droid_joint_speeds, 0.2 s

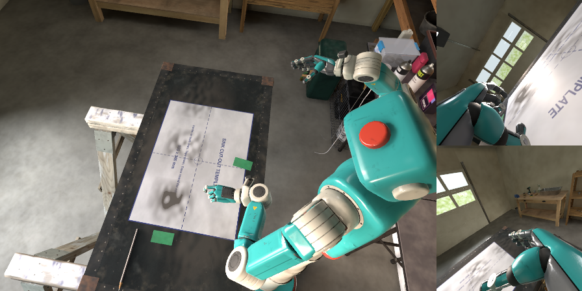R joints 60 58 -26 129 -113 70 -72, 348 -103 1481, 29 86 -42, 92 -37 -11, 63, tips 10 -8 81, 14 69 82, 3 70 83, -8 70 80, -19 69 68. L joints 5 42 -48 120 -40 -98 94, 291 220 1180, 39 39 -84, -60 -59 -55, 27, tips 10 -5 72, 10 -56 73, 4 -29 49, -7 -27 44, -14 -26 40. Torso joints 698. Camera 20 430 2035, 41 -33 -85, -58 -81 4

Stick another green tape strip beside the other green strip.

[0.00, 0.00, 0.00, 0.00, 0.00, 0.00, 0.00, 0.00, 0.000, 0.000, 0.000, 0.000, 0.000, 0.000, 0.000, 0.000, 0.000, 0.000, 0.000, 0.000, 0.000, 0.000, 0.000, -0.56, 0.81, 0.29, -0.04, -0.09, 0.41, 0.78, 0.57, 0.000, 0.000, 0.000, 0.000, 0.000, 0.000, 0.000, 0.000, 0.000, 0.000, 0.000, 0.000, 0.000, 0.000, 0.000, 0.001]
